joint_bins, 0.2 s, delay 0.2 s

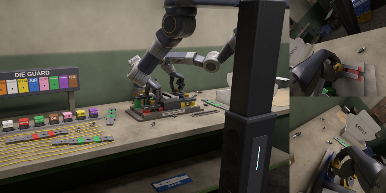R joints -11 52 -35 41 -4 -109 124, 561 -117 112, 0 0 -100, -9 -100 0, 22, tips 14 29 124, 23 67 125, 6 65 125, -10 42 56, -22 42 51. L joints 15 46 -48 53 64 -107 -118, 456 109 93, -1 0 -100, 80 61 0, 22, tips 16 -28 124, 24 -65 125, 5 -66 125, -10 -42 56, -22 -41 51. Torso joints 742. Base. Camera -778 804 518, 85 -45 -27, -46 -89 1

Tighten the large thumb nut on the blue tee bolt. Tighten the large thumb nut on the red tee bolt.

128 129 128 127 129 129 128 20 128 128 128 128 128 128 128 128 128 128 128 128 128 128 128 128 128 128 127 128 128 128 20 128 128 128 128 128 128 128 128 128 128 128 128 128 128 128 128 128 128 128
